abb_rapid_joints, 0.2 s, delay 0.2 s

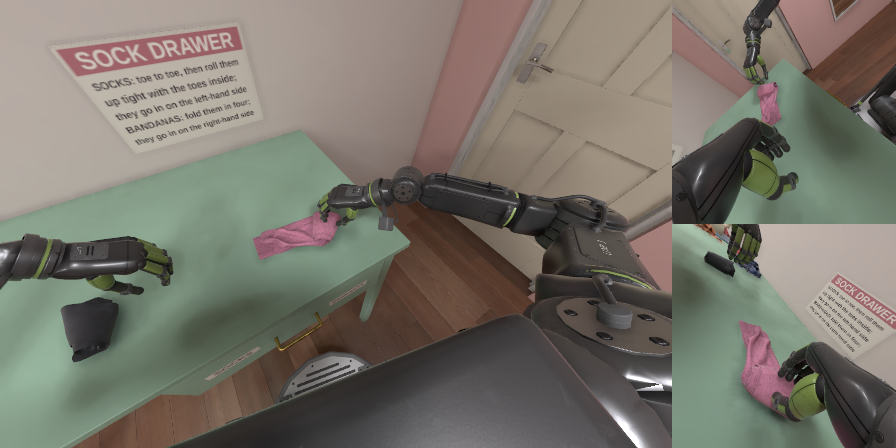R joints 51 60 -65 113 80 -34 -14, 462 -135 243, 17 26 -95, 52 79 31, 24, tips 15 30 123, 21 68 125, 4 70 125, -12 70 121, -28 71 109. L joints 29 68 -22 114 102 -79 -47, 377 274 296, 1 0 -100, -19 98 -1, 31, tips 15 -24 124, 21 -70 125, 4 -70 125, -12 -70 122, -28 -73 109. Torso joints 399. Base. Head -18 52. Camera 93 -23 723, 58 -19 -79, -31 -95 0
T_ROB_R: MoveAbsJ [50.8,59.9,-65.4,112.6,80.4,-33.7,-14.0], vmax, fine, tool0;
T_ROB_R: g_MoveTo 23.7;
T_ROB_R: Set_thumb [15.3,30.0,123.2];
T_ROB_R: Set_index [20.8,67.8,124.9];
T_ROB_R: Set_middle [4.1,69.6,124.8];
T_ROB_R: Set_ring [-12.4,69.6,121.4];
T_ROB_R: Set_little [-28.0,71.2,109.4];
T_ROB_L: MoveAbsJ [28.7,68.1,-21.7,113.9,102.3,-79.1,-46.5], vmax, fine, tool0;
T_ROB_L: g_MoveTo 31.4;
T_ROB_L: Set_thumb [15.0,-23.5,124.3];
T_ROB_L: Set_index [21.2,-70.2,125.5];
T_ROB_L: Set_middle [4.1,-69.6,125.3];
T_ROB_L: Set_ring [-12.4,-70.2,121.7];
T_ROB_L: Set_little [-27.8,-72.5,109.4];
Set_torso [399.2];
Set_base [0.0,0.0,0.0];
Set_head [-17.9,52.1];

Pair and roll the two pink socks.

T_ROB_R: MoveAbsJ [46.3,59.1,-66.4,109.7,81.3,-28.0,-19.5], vmax, fine, tool0;
T_ROB_R: g_MoveTo 29.4;
T_ROB_R: Set_thumb [14.9,24.6,124.1];
T_ROB_R: Set_index [20.8,69.1,125.4];
T_ROB_R: Set_middle [4.4,69.7,124.9];
T_ROB_R: Set_ring [-12.5,70.0,121.5];
T_ROB_R: Set_little [-27.9,71.1,109.4];
T_ROB_L: MoveAbsJ [28.8,68.0,-21.7,113.9,102.3,-79.1,-46.5], vmax, fine, tool0;
T_ROB_L: g_MoveTo 31.5;
T_ROB_L: Set_thumb [15.2,-23.4,124.3];
T_ROB_L: Set_index [21.2,-70.3,125.5];
T_ROB_L: Set_middle [4.1,-69.6,125.4];
T_ROB_L: Set_little [-27.7,-72.7,109.4];
Set_base [0.0,0.1,0.0];
